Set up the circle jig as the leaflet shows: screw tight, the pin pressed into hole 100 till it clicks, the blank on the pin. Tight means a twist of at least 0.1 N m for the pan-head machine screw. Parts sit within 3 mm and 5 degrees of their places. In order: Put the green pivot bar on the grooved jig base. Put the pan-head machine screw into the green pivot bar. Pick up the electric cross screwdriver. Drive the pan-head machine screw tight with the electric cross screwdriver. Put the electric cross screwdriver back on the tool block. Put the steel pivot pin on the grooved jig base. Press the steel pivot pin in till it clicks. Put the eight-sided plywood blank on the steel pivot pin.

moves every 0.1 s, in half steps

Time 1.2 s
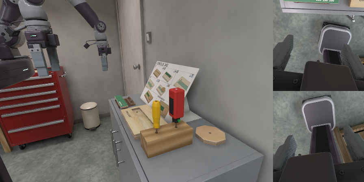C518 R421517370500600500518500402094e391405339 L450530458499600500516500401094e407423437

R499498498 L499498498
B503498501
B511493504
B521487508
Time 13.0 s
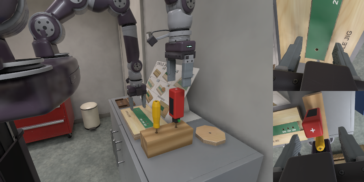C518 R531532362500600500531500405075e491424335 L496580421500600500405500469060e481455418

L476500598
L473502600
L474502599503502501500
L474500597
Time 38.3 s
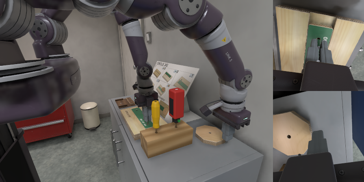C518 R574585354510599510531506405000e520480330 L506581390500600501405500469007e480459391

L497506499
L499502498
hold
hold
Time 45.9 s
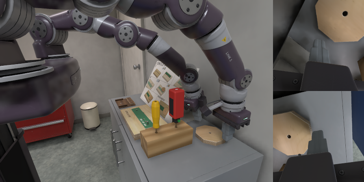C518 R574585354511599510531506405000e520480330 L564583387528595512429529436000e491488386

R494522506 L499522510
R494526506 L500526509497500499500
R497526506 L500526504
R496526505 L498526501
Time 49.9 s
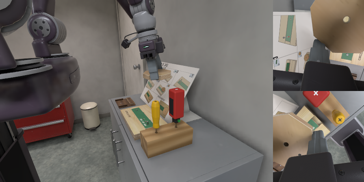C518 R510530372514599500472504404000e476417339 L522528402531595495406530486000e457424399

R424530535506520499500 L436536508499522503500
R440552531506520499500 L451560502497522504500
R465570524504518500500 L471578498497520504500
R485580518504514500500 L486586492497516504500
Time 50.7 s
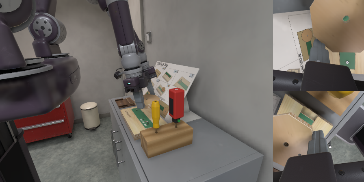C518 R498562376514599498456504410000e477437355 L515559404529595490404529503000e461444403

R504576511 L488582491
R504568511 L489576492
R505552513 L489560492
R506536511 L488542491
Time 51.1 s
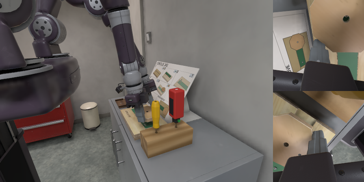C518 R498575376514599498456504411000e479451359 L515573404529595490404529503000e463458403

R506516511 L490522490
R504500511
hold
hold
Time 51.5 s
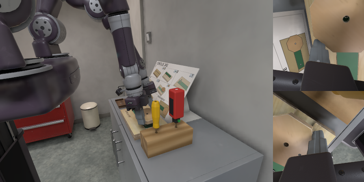C518 R498578376514599498456504410000e479454359 L515575404529595490405530503000e463461403

R506500511502498499500 L490510490496500505500
R507506508500496500500 L489520488494498506500
R507510508500496500500 L489522488494498506500
R507508508 L489520488493500504500
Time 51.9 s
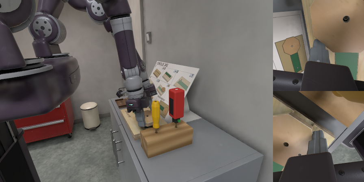C518 R498580375512599496457501410000e480456360 L515579404528595488404528501000e464463403

R506506511502500499500 L489516488495500503500
R504504511 L488512491
R505504513 L490510490
R507502512 L491510491
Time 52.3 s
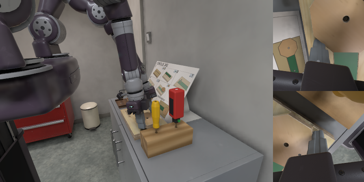C518 R498582375512599494457500410000e481458361 L515581403528595488404528500000e464466404

R507500512
hold
hold
hold
R504500511 L490508490
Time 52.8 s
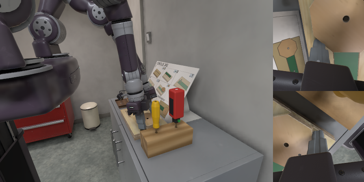C518 R498583375512599495457500410000e481459361 L515582404528595488404528500000e464467404

R504508511 L490514490
R505510513 L490516490
R507506512 L491512491
R503500505 L491508496
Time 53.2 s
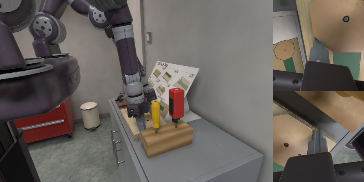C518 R498586375512599495457500410000e481461361 L515585404528595487404528500000e464469404

R500496500 L494502501
R498488496 L500490504
R496478493 L501480506
R495466491502500499500 L500466504
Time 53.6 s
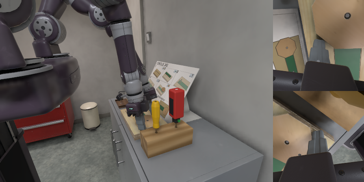C518 R498583374513599497457502410000e480459359 L515582405527595486404527500000e465468405

R497458495 L498458501
R497470495 L499470498
hold
R499500498
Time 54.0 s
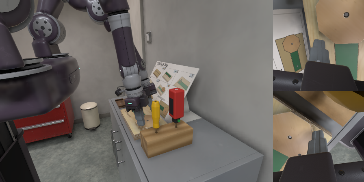C518 R497578374513599497457503410000e479454358 L515577405527595486404527500000e464463405

L500498500
hold
hold
hold
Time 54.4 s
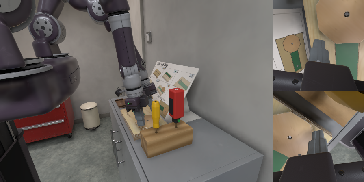C518 R497578374513599497457503410000e479454358 L515577405527595486404527500000e464463405

L501496497
hold
hold
hold
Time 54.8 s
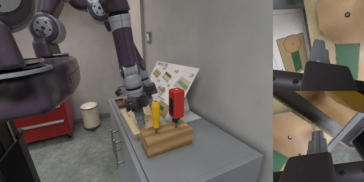C518 R498578374513599497457503410000e479454358 L515577405527595486404527500000e464463405

R494482497500500500540 L498482501500500500540
R488462495500500500540 L500464504500500500540
R481444495500500500540 L502446508500500500540
R476436490500500500521 L506434511500500500524
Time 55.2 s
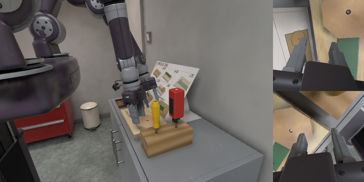C518 R495569373513599497457503410059e477447357 L516569407527595486404527500058e463457405

R475432491 L507430512
R477434492 L506434511
R482448492 L505446509
R486464492 L504460507
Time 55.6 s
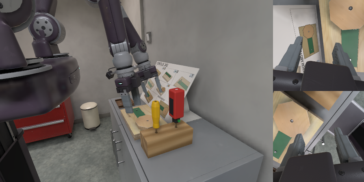C518 R491558372513599497457503410060e472435353 L517557409527595486404527500060e461447406

R493480495e494486494 L502480504e509478504
hold
L499498498
hold
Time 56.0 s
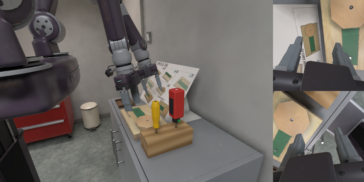C518 R491556372513599497457503410060e472433352 L517555410527595486404527500060e462444407

hold
hold
hold
hold
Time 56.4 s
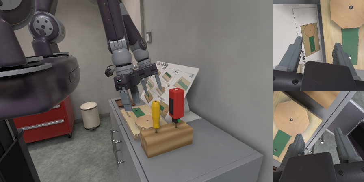C518 R490555371513599497457503410060e471433352 L517555409527595486404527500060e462444407

hold
hold
hold
hold
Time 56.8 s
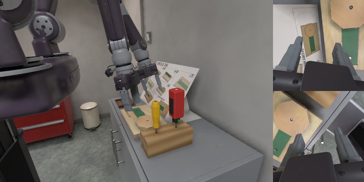C518 R490555371513599497457503410060e471433352 L517555409527595486404527500060e462444407

hold
hold
hold
hold
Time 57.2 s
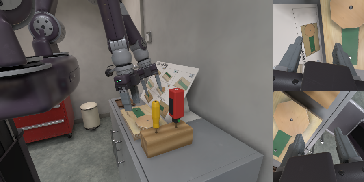C518 R490555371513599497457503410060e471433352 L517555409527595486404527500060e462444407

done
